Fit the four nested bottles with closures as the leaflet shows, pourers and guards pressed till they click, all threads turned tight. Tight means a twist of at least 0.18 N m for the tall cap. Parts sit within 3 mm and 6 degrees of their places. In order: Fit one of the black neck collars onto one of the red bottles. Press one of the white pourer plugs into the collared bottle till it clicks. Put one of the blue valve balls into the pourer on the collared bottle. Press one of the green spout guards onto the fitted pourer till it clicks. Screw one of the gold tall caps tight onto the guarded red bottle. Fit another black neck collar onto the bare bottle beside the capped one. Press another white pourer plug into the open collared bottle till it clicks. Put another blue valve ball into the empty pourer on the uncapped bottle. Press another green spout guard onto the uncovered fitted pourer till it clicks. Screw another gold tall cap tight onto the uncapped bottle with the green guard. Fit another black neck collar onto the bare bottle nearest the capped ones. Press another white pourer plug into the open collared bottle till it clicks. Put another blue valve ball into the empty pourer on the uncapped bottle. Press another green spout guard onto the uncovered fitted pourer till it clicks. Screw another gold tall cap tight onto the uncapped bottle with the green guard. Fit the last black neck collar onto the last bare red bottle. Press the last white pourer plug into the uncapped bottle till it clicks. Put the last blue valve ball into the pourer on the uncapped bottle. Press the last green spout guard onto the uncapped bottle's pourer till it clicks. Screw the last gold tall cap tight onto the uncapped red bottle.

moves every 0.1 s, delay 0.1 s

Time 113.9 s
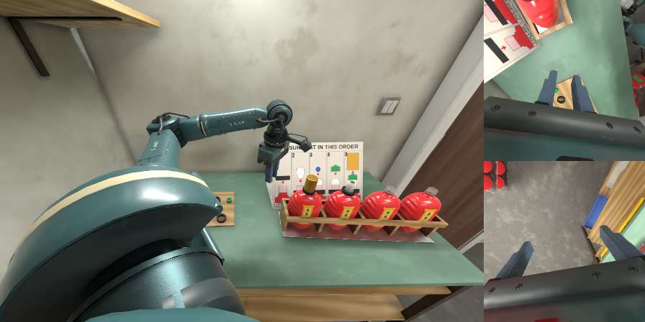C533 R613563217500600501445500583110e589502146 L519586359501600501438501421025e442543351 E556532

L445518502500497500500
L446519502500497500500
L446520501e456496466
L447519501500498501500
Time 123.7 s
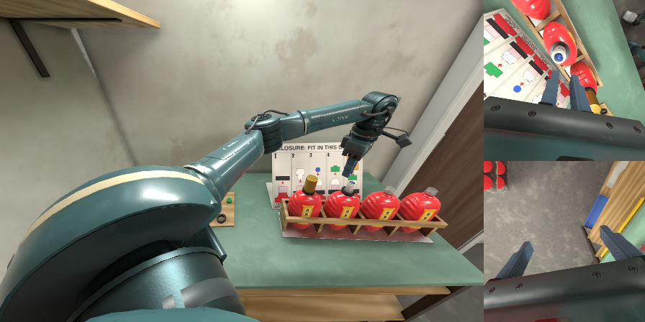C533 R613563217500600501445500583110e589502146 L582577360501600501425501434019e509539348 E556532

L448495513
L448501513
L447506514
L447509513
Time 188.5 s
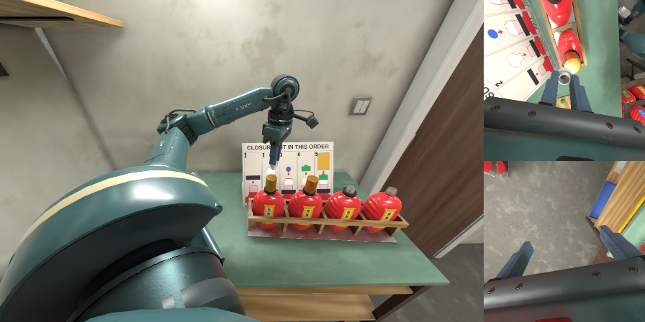C533 R613563217500600501445500583110e589502146 L532570362500600500449500414019e462542357 E556532

L554499494500495499500e548485502
L554500494501495499500e547485498
L555503494500496499500
L555504494500496500500
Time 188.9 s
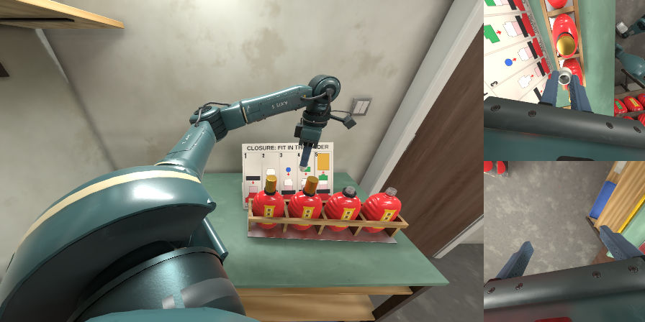C533 R613563217500600500445500583110e589502146 L555570359500600500455500411019e484536357 E556532

L555506494500496499500
L554509494501495499500
L553512495501495499500
L551513495500496500500
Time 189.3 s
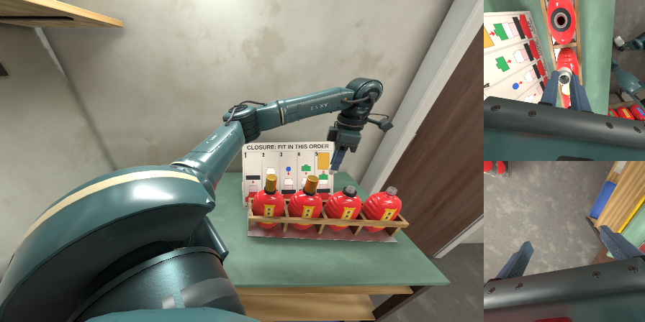C533 R613563217500600500445500583110e589501146 L578573357500600500462500408019e506536350 E556532

L543514496500497500500
L533513497500497499500
L518512499
L506510500
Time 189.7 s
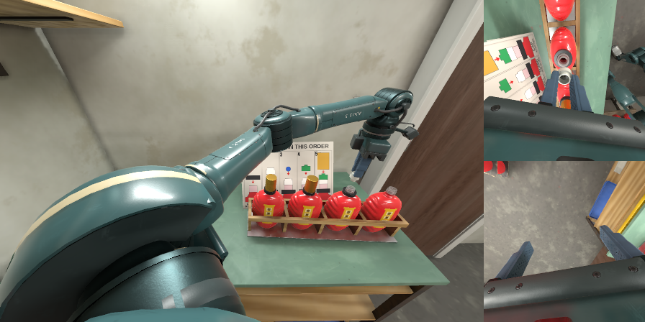C533 R613563217500600500445500583110e589501146 L592577355500600500466500406019e518536342 E556532

L501506501
hold
L500501500
hold
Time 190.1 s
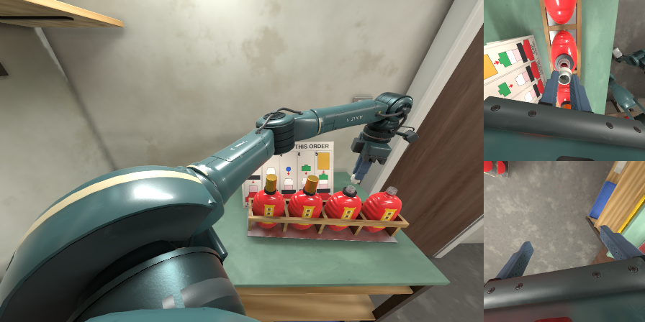C533 R613563217500600501445500583110e589502146 L593579355501600500465500406019e520537341 E556532

hold
L500502500
L500504500
L500506500
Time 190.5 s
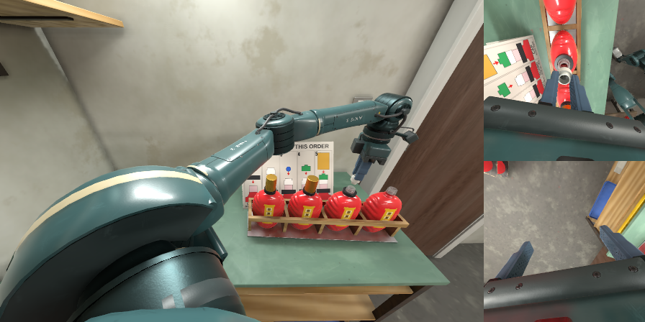C533 R613563217500600501445500583110e589502146 L593580355501600500465500406019e520538341 E556532

L500506500
L500505500
L500505500
L500505500
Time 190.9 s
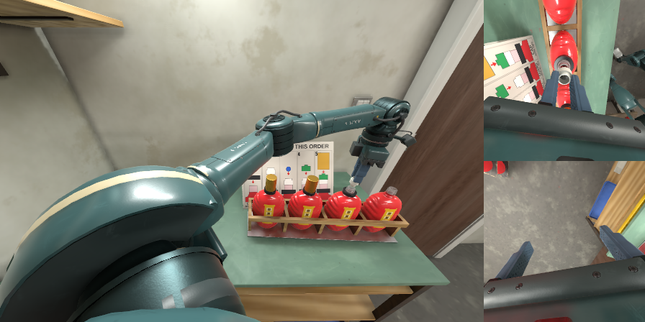C533 R613563217500600501445500583110e589502146 L593582355501600500465500406019e520539341 E556532

L500506500
L500506500
L500506500
L500505500
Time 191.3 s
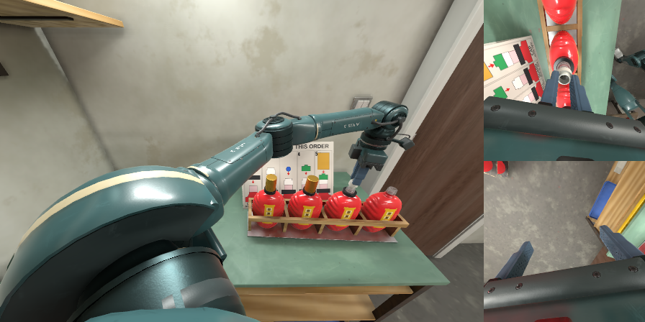C533 R613563217500600501445500583110e589502146 L593585355501600500465500406019e519540342 E556532

L500506500
L500506500
L500505500
hold
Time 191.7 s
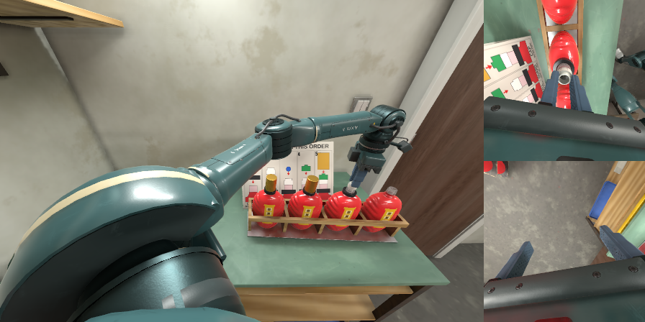C533 R613563217500600501445500583110e589502146 L593587355501600500465500406019e519541342 E556532

L500500500
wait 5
L499501500
L499504500
L500507500
L500510500
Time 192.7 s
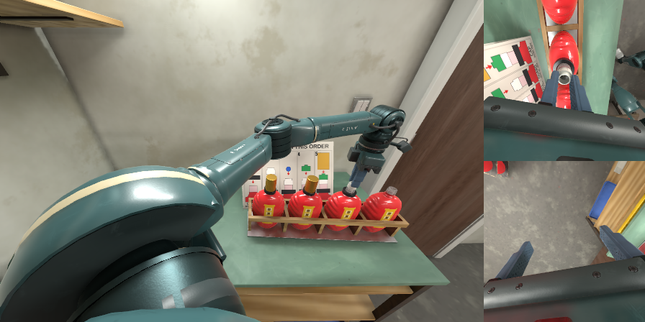C533 R613563217500600501445500583110e589502146 L593587355501600500465501406019e519541342 E556532

L500513500500500501500
L499515500
L499518500
L499519500
